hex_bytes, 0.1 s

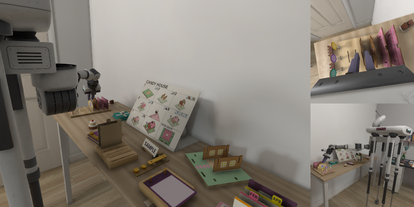R -467 375 1327, -30 85 44, 80 -3 60, 17. Base. Camera 1301, 1 29 96, 100 -4 0

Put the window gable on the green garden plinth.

8087FA85F800800800D7D800800800
